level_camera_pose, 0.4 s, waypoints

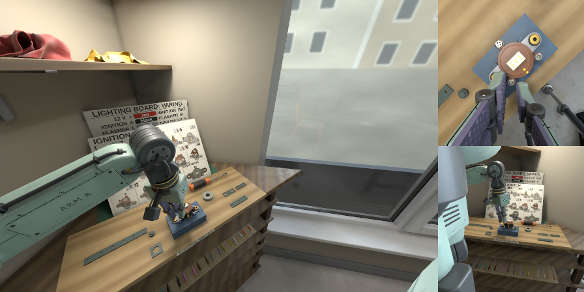R -122 375 292, 3 98 17, 98 1 -19, 13. Base. Camera 485, 0 47 88, 100 0 0
R469594323503598517598501481013 B500500500

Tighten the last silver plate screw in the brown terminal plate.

R473590326503600506584500446013
